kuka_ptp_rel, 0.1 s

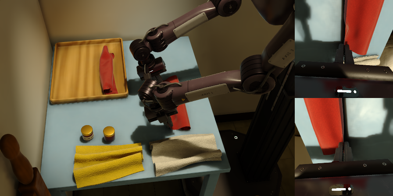R joints 9 -4 -5 58 -7 -91 -76, 377 -153 22, -40 1 -91, 91 0 -40, 2. L joints 13 -7 -13 52 -27 -86 -49, 375 65 22, -36 -1 -93, -93 0 36, 4. Torso joints 944. Base. Camera 550 808 1039, -8 -65 -75, -99 12 0

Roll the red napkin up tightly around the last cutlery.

R: GRIP(18.2)
L: GRIP(18.1)
